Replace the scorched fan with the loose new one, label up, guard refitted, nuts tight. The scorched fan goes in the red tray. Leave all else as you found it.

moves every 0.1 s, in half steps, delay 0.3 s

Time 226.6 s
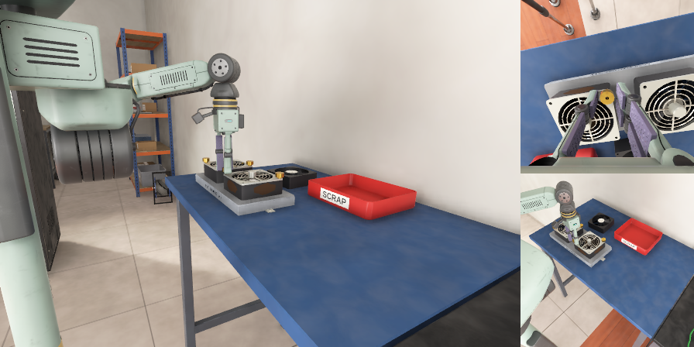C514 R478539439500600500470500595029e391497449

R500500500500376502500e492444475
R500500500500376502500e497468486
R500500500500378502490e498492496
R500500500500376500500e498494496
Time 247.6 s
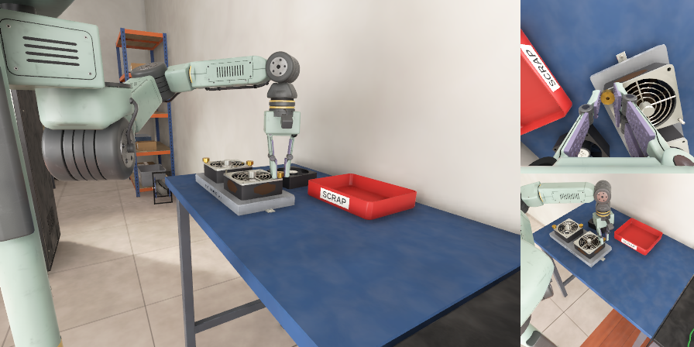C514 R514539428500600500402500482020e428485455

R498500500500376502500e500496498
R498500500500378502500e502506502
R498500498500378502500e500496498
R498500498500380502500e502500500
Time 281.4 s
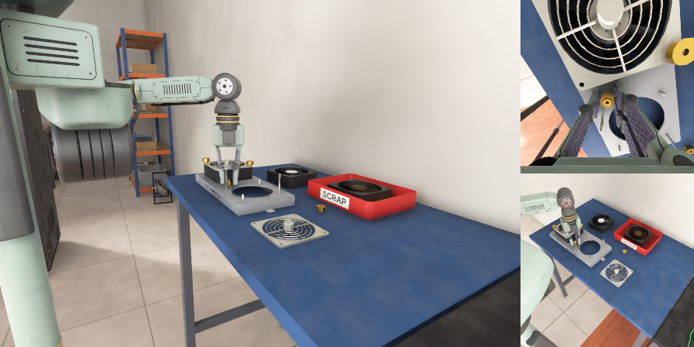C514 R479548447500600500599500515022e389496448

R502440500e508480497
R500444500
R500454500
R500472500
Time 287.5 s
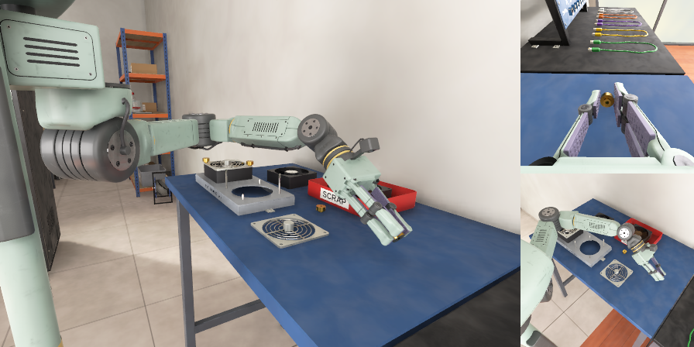C514 R557547359540553426412500452022e458518457

Re498464500
Re500432496
Re499420494
Re503424488
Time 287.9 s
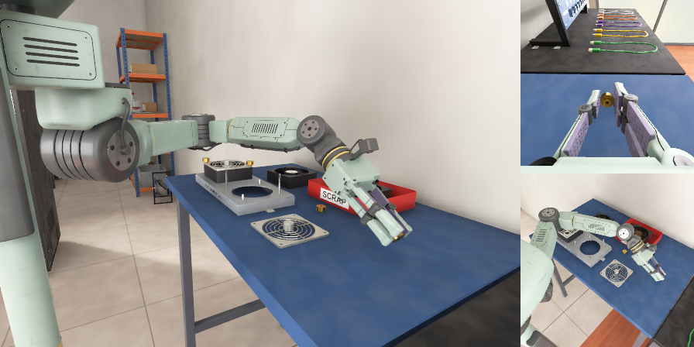C514 R557547359541553426412500452022e458518457

Re501428486
Re504430482
Re504438482
Re504446482
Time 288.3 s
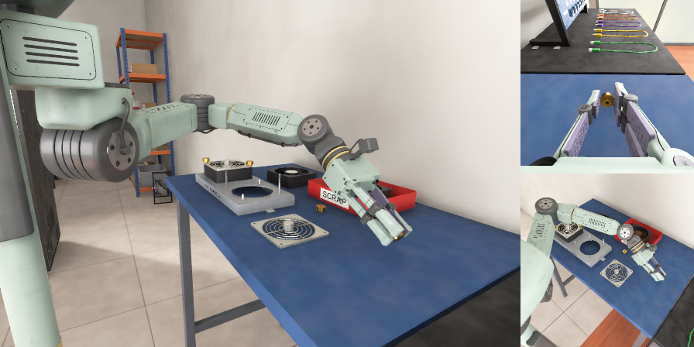C514 R557547359541553426412500452022e458503455

Re504452482
Re506456480
hold
hold
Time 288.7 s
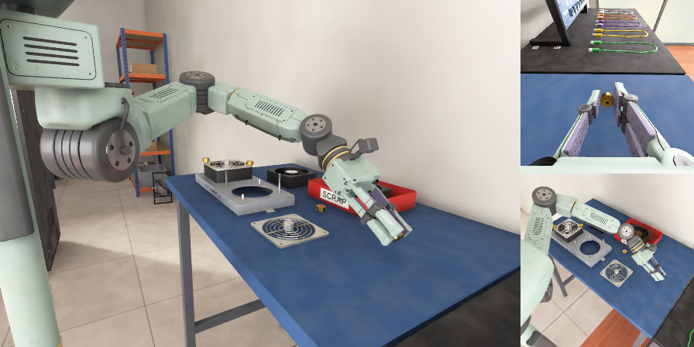C514 R557547359541553426412500452022e458490452

hold
R498504484492500497500
R497510466485500492500
R495516453481500490500
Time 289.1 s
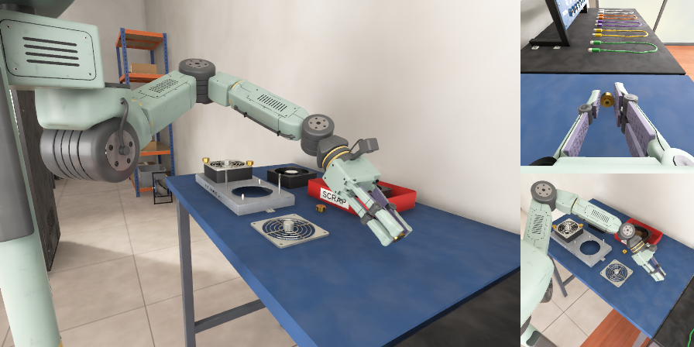C514 R557548359541553426412500452022e459484449

R495516451481500488500
R495514453481500490500
R494514457483500490500
R495512469487500493500
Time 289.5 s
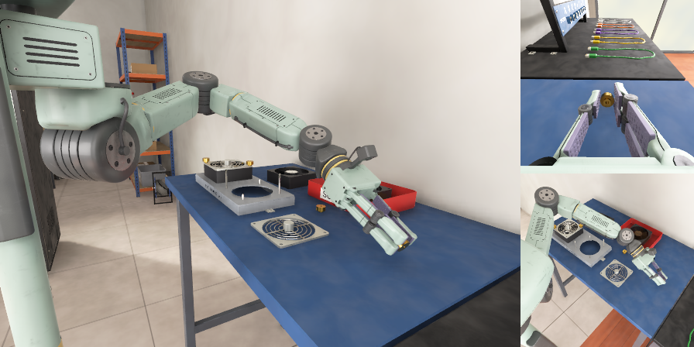C514 R556549353543545422412500452022e461493452

R498512484
R500512496
R500512500
R500512500
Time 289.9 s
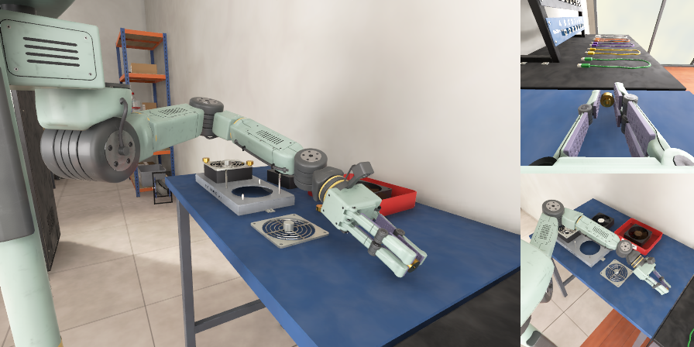C514 R555552345545532417412500452022e463509454

R500510500498500500510
R500506500
hold
hold
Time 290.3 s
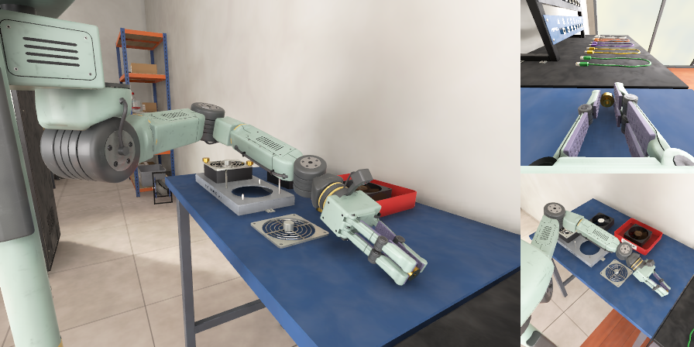C514 R555555344546532417412500452022e463512454

R498502500
R495490506
R493478511504500502500
R493468513513500507500
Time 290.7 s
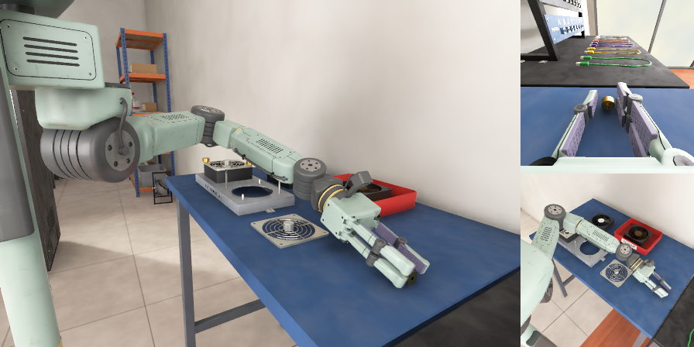C514 R555555344546530417412500452031e463514455

R495468508525500513500
R500478500538500520500
R503488492548500527500e538316405
R503492488550502527500e539366409
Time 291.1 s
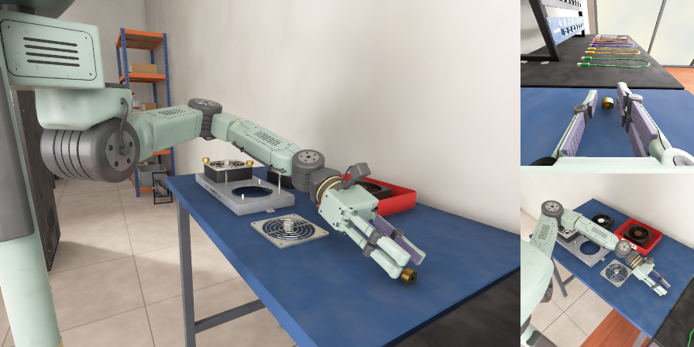C514 R554551346545535418412500452032e462505454

R503494490544502524500e536438439
R507498495540498522500e538480462
R507496493544498524500e550492459
R507494491550498527500e566494444
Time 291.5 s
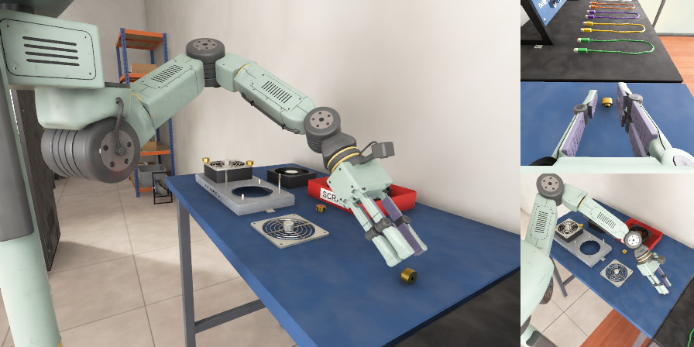C514 R554548345536565433412500453032e468472439

R507492491555500530500e579496430
R505494490555500530500e586506420
R503494490552500527500e584518420
R503496492546500525500e576528425
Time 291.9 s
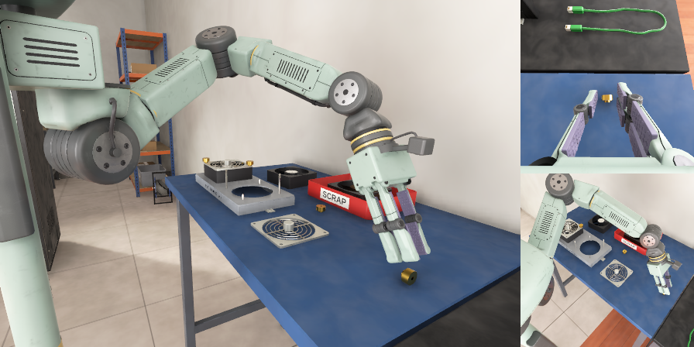C514 R555547343522588458412500452032e479469429

R501498494532500517500e556524443
R498500496515500510500
hold
hold
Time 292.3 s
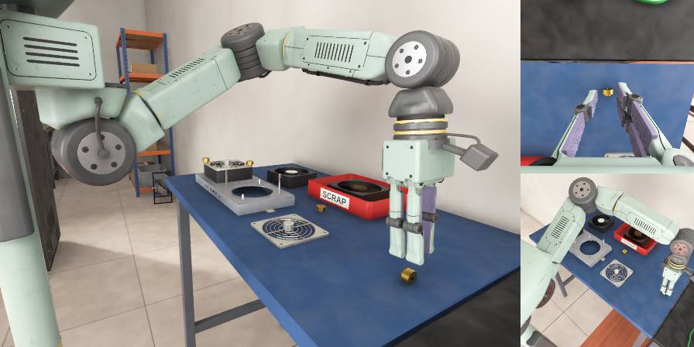C514 R557546342504600494412500452032e496472413

R500502500
hold
hold
R500500500500494500500
R500502500500472500500e507522511
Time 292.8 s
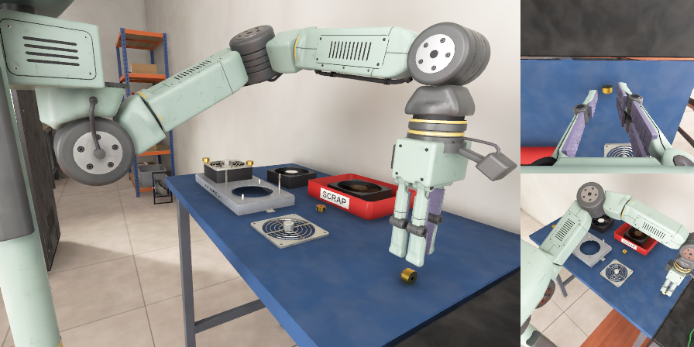C514 R557546341500600500412500452032e499474410

R498504500500446500500e514544520
R500508502500426500500e518560524
R500508502500414500500e520568522
R498508502500410500500e515550516
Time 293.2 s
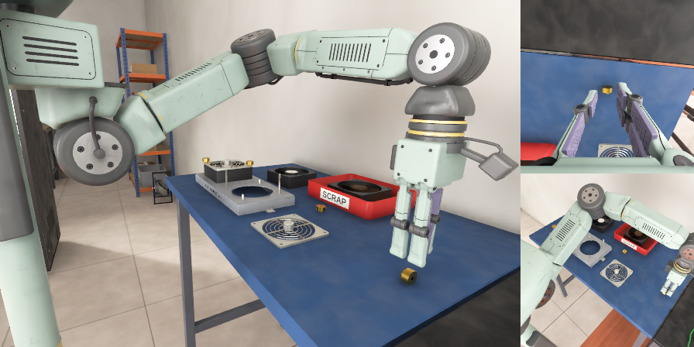C514 R557546341500600500420500441032e499475411

R498508502500406500500e503516508
R498508502500408498500e501512506
R500510504500408500500e501514506
R500516504500408500500e500506504
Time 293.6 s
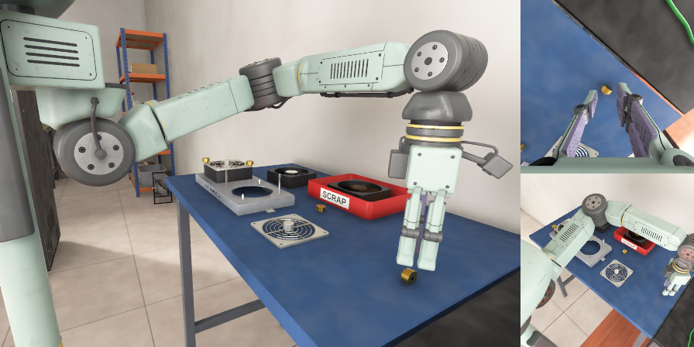C514 R556547342500600500469500405032e503487415

R498520504500418500500e496492502
R498524502500450500500
R498526504500480500500
R497518506
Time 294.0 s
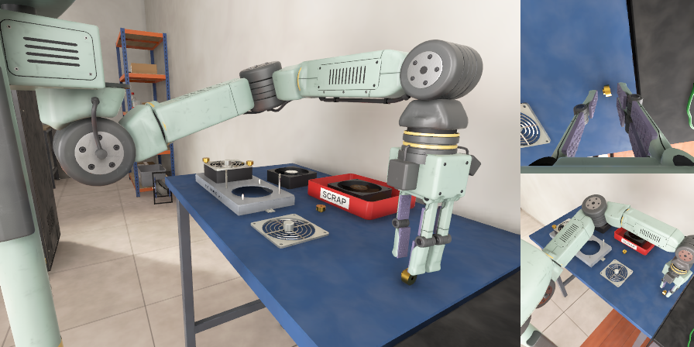C514 R556550343500600500534500406032e503489416

R495506510500500500500
R495496510
R495492510
R493494511
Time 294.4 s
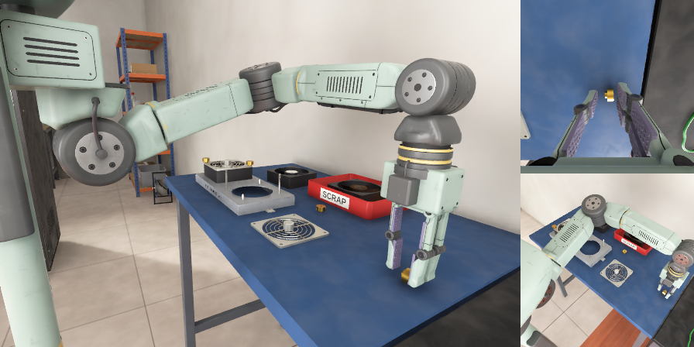C514 R555554344500600500548500413032e502489417

R493498511
R493498511
R493498511
R493498513
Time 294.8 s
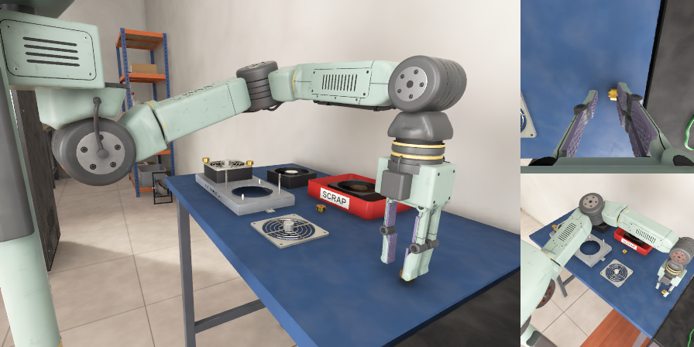C514 R554553346500600500548500412032e501489419

R495498510
R500494500
R505490490
R510492483
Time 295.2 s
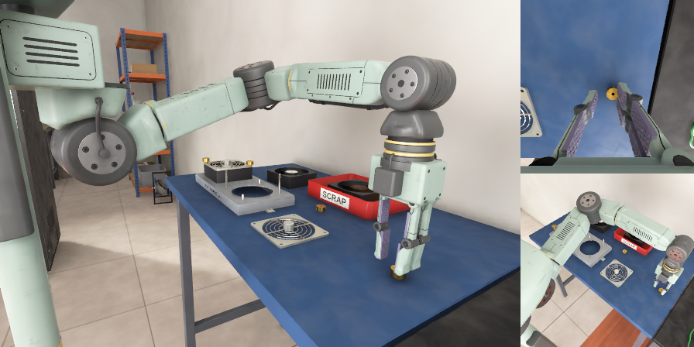C514 R553553348501600500548500412032e499488421

R510498483
R507502489
hold
R500500500
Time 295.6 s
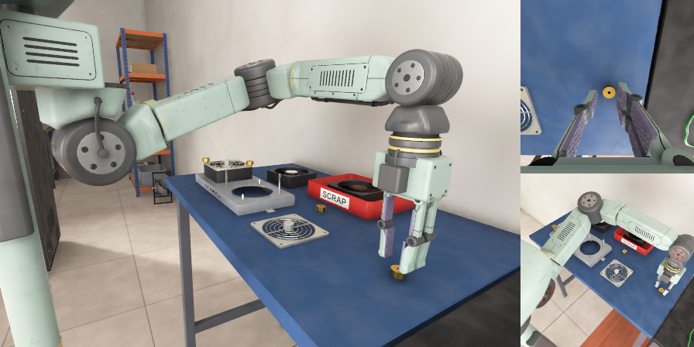C514 R554551346500600500548500412032e500488420

hold
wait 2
R500488500
R500472500500500498525
R500448502497500486500e486498519
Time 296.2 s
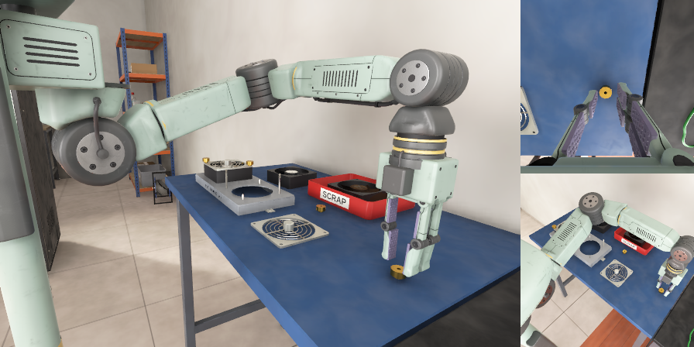C514 R554552345500600500548500412032e501488418

R501428510495500469500e470502543
R498424538492498443500e435512584
R495432566491498425500e396512612
R487452591497498431500e378512612
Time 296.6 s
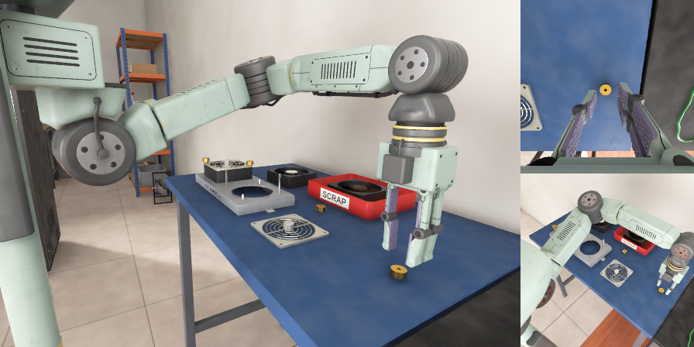C514 R554546345504600499548497412038e499486420

R482480603505496454500
R479496610510494477500
R479502610515494493500
R479502610514494501500
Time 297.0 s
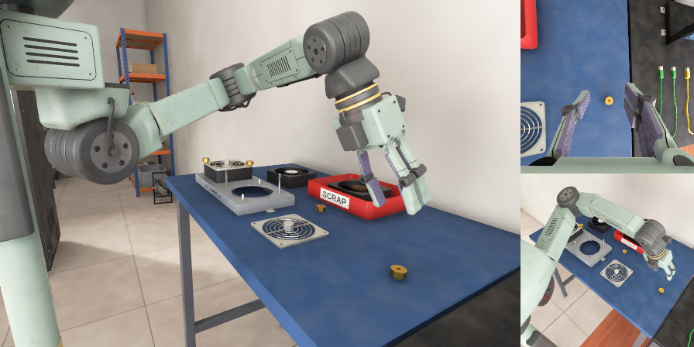C514 R553532358548588495542472414057e481488439

R479502610514492503500
R477500612516492504500
R477500612516492506500
R479500614514492505500
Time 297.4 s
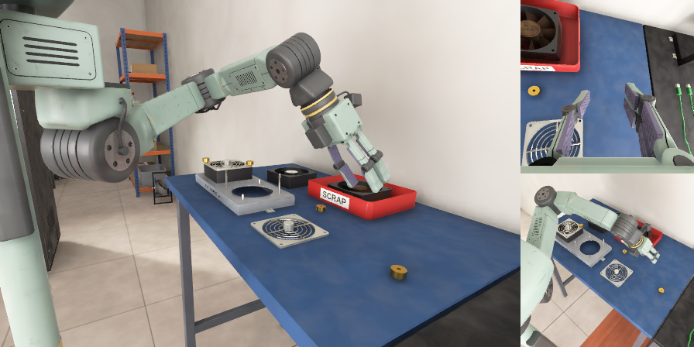C514 R549531381557582505543475413057e461491451

R479500610514492503500
R477502612514494503500
R477502610514494505500
R479500612514492505500
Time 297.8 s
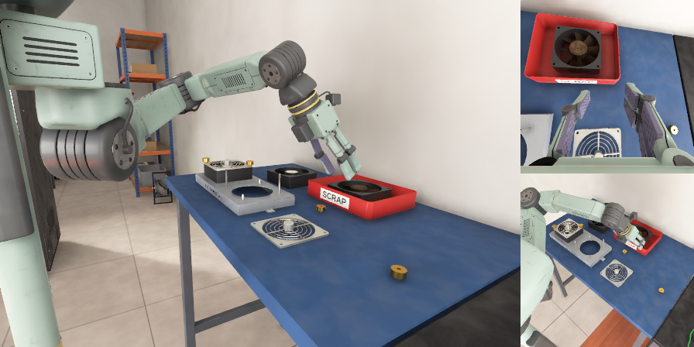C514 R544531405554583516548485414057e445492456

R479500610514492505500
R477500610512492505500
R477500612512494505500
R477500612512494505500
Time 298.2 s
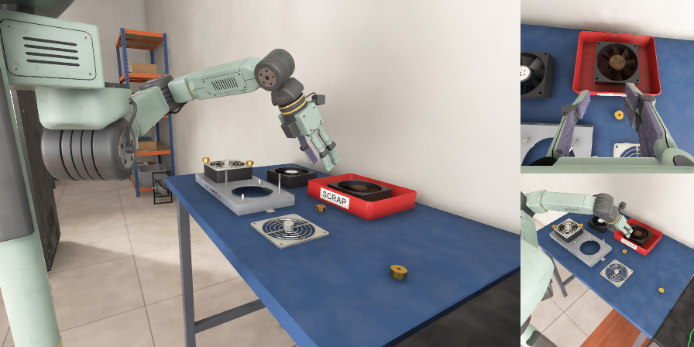C514 R539531428550582526552495415057e431493457

R477500610509494509500
R477500608493494525500
R475506606474494542500e542492502
R479524590459498550500e574496503
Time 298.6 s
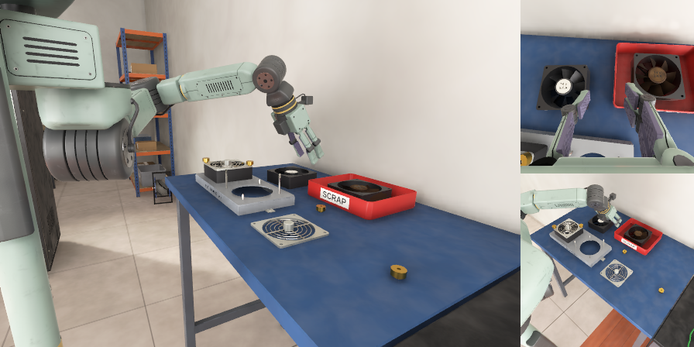C514 R534532452546582535556504417057e421495457

R481544568451500551500e596500502
R488552543458498542500e589508499
R494554520473498527500
R498542504489500513500
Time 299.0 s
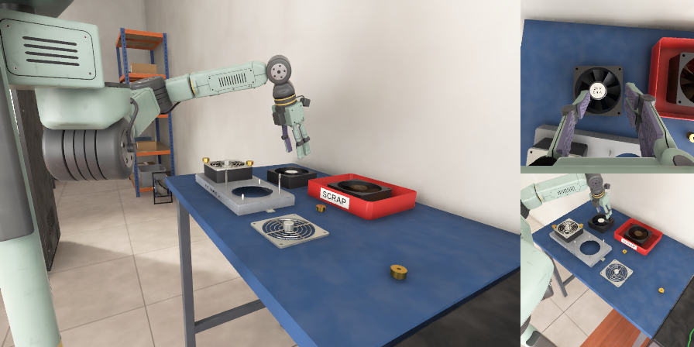C514 R529534474522595522557506418057e427494457

R498520500
hold
R500500500500498500500
hold
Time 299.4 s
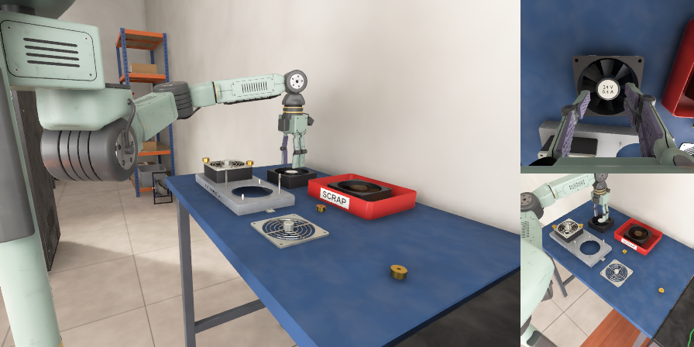C514 R527544480500600500557500418057e441497458

R502500500500500500500
R500500500
hold
hold
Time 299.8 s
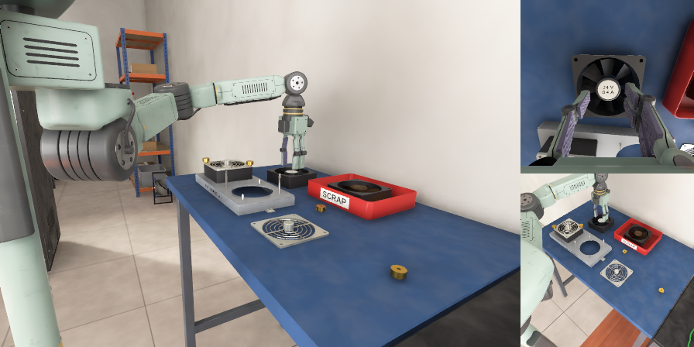C514 R527545480500600499557500418057e441497458

R502502500
R506506501
R506516501
R504528500
R500526500
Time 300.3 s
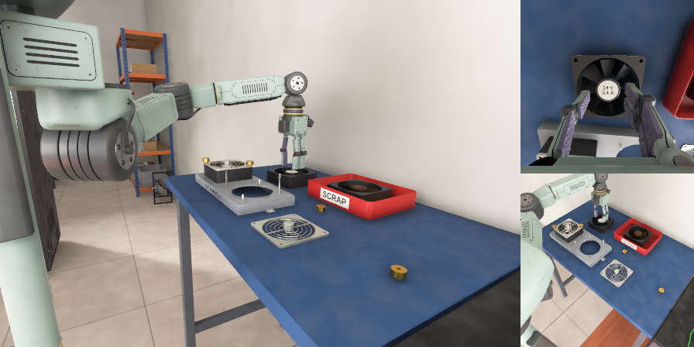C514 R527545480500600500557500418057e441497458

R498514500
hold
R500500500500500500479
hold
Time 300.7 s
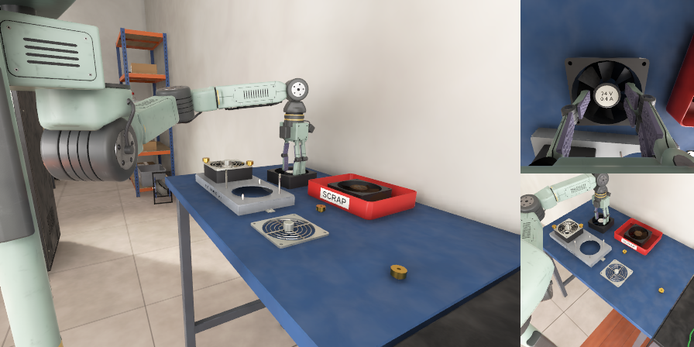C514 R528549480500600500557500418057e441499458

hold
hold
R500500500
hold
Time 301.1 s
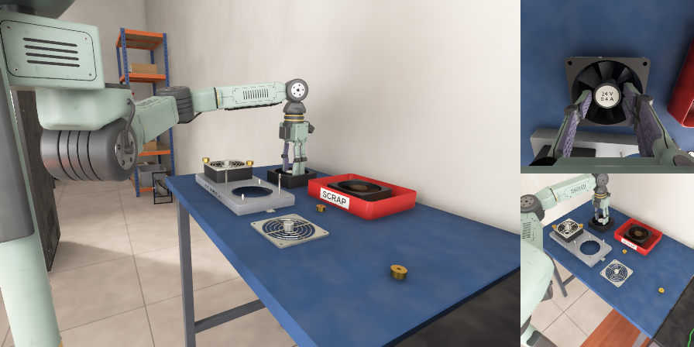C514 R528550480500600500557500418049e441500458

hold
hold
hold
hold
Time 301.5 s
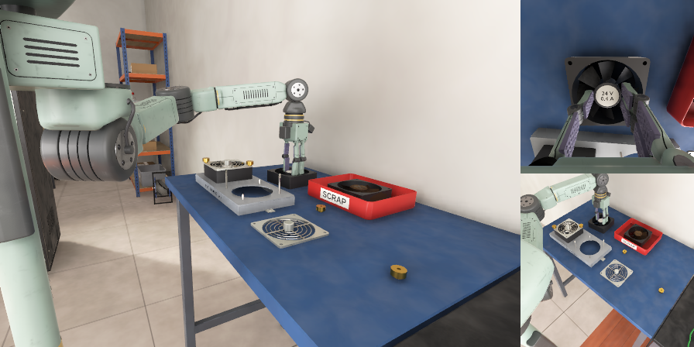C514 R528549480500600500557500418045e441500458

R500488500
R500474500
R500450500502502500500
R498430498
R493416487500502500500
R482412474500504500500
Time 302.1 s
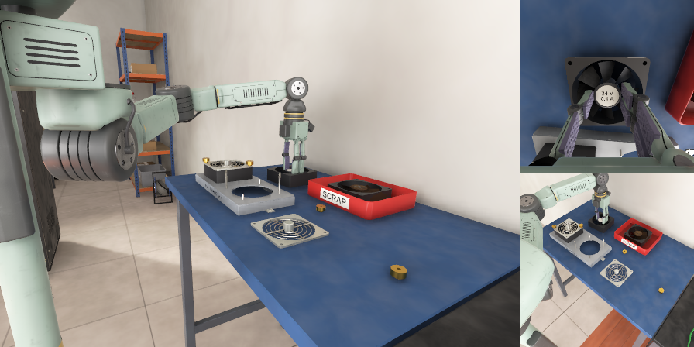C514 R528547480500600500557500418045e441498458

R470426457500504500500
R458444441500504500500
R451468429
R449486425498504500500
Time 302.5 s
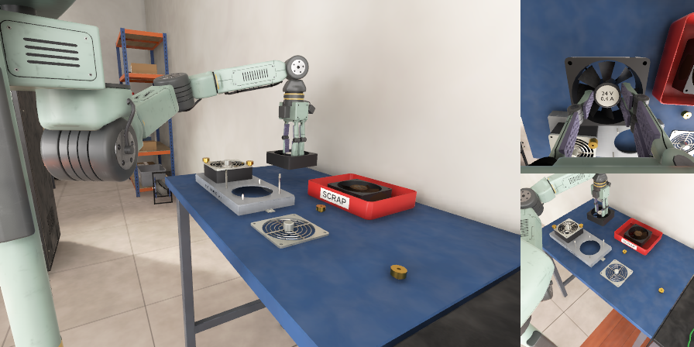C514 R526531477500600500555500417045e441490456

R446496420
R446500420498504502500
R446500420498504502500e450502497
R446500418498504502500
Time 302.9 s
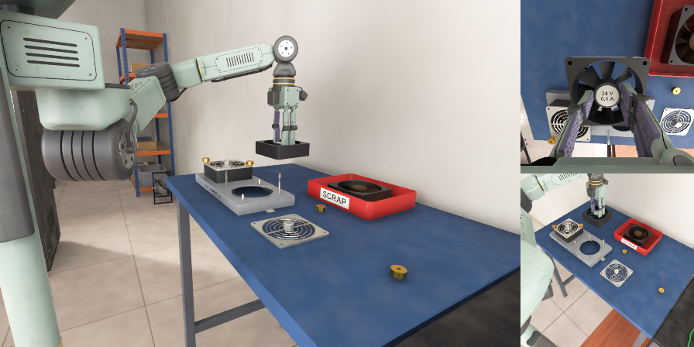C514 R517523463501600501553501415045e429485455

R446500420498504500500
R447502422498504500500
R462510442
R476520463498502502500
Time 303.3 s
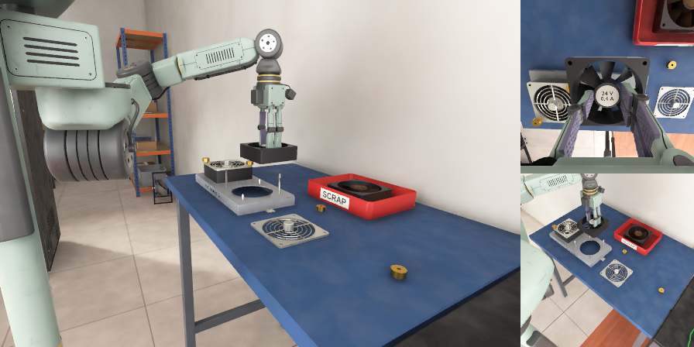C514 R505523447500600501551501414045e418485454

R488524483
R497520494
R500510500
hold
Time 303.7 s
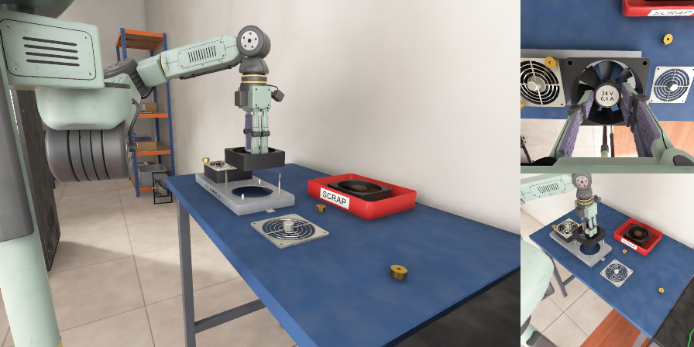C514 R497526434500600501549500413045e411485452

hold
hold
R500500500
R500502500
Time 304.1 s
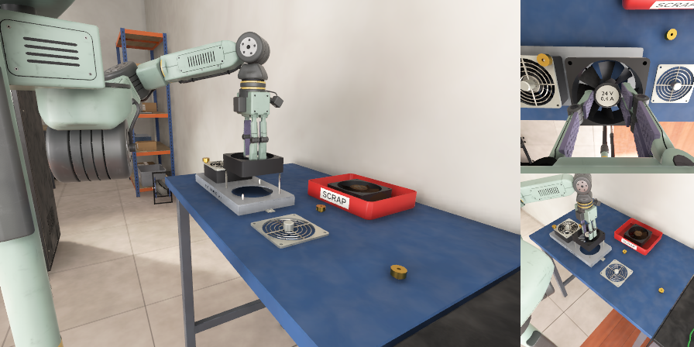C514 R496528433500600500548500413045e410486453

R500506500
R500510498
R500512498
R500510500498500500500
R500506500
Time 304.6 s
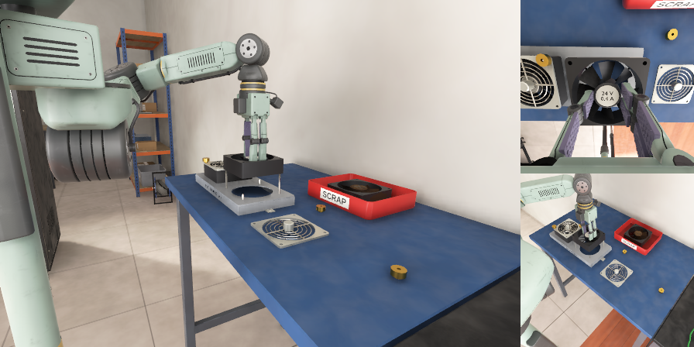C514 R496530433500600500548500413045e410487453

hold
hold
R498514498
R500528498
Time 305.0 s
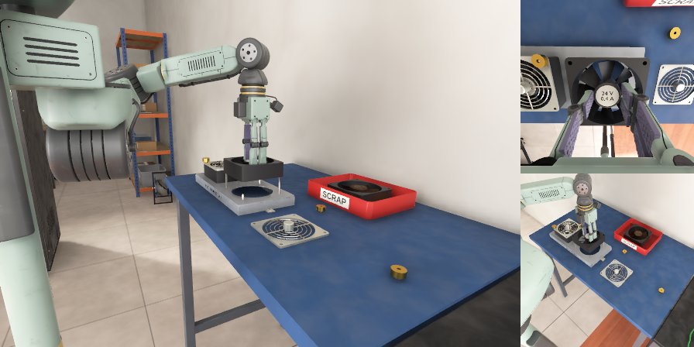C514 R496531434500600500548500412045e410488453

R500534498
R500534498
R500530498
R500526498
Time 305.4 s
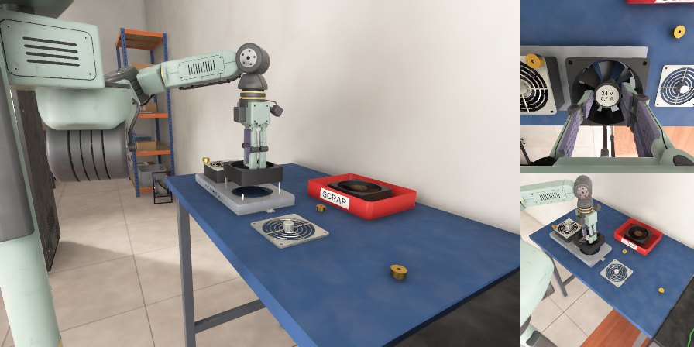C514 R496535433500600500548500412045e410489453

R500522498
R500518498
hold
hold
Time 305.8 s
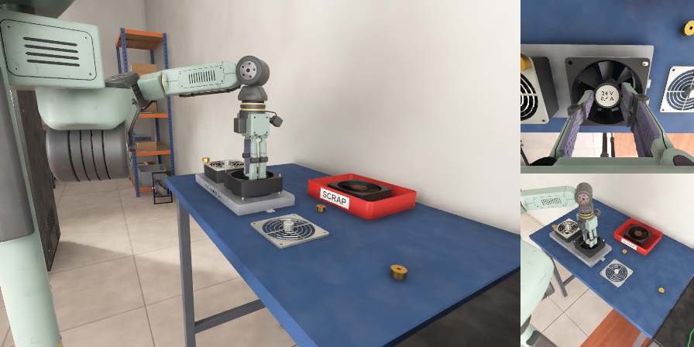C514 R496542433500600500548500412045e409492454

R500504498500500500510
R500504498500500500508
R500502500
hold
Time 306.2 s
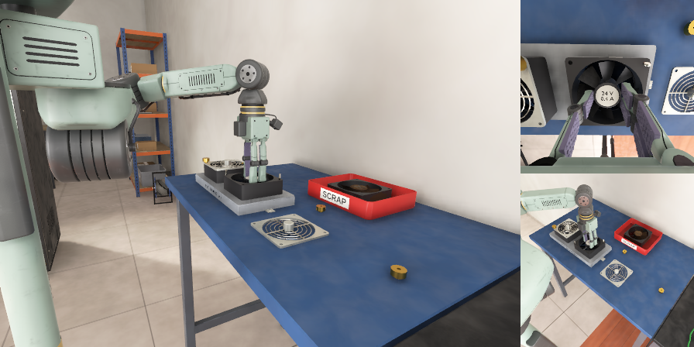C514 R496543433500600500548500412045e409493454

hold
hold
R500478500
R500454496500500498480
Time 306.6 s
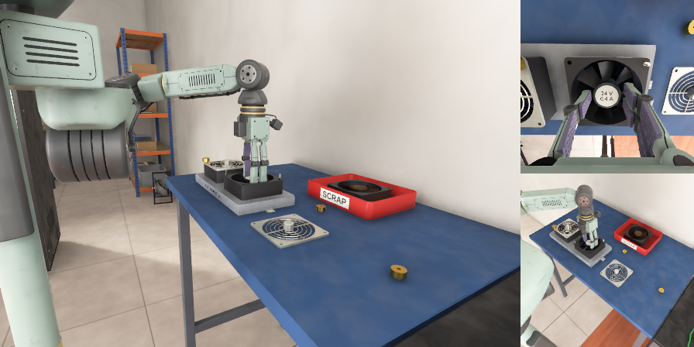C514 R496543433500600500548500412053e409493454

R508444479509500489500
R520450458519500476500
R537468429528500457500e489480489
R550486406532500443500e495486493
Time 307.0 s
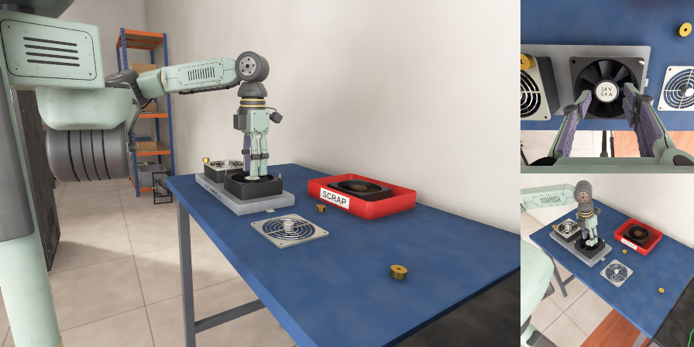C514 R497537433501600501548500412051e409491454

R553498391521502448500
R551500389501504466500e560482506
R549508388485504492500e615502519
R545520394474502520500e657522522
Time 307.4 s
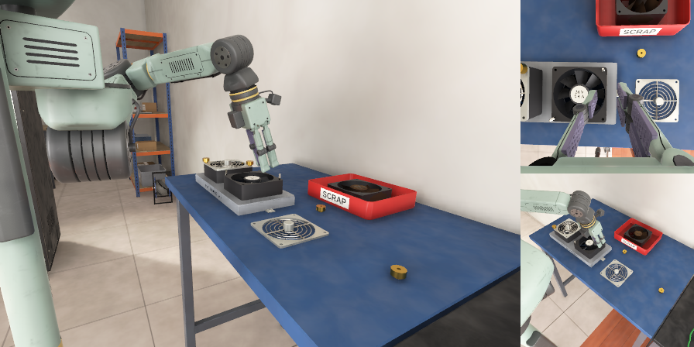C514 R505531417533592521549502413033e408485452

R535552411471502547500e674532509
R523580434476500564500e659530494
R512584463485500553500
R503566488493500527500
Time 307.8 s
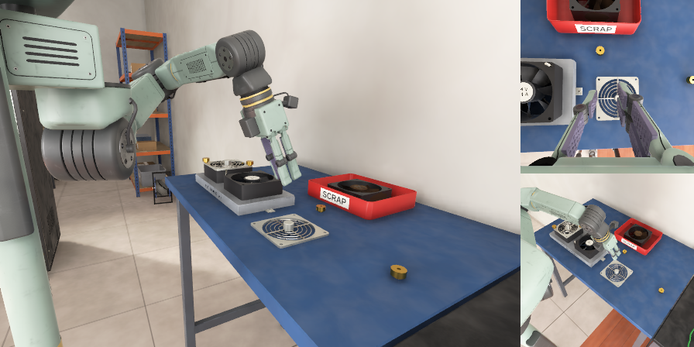C514 R515534394532594510548493412033e430484454

R498536500497500510500
R498512500
hold
hold
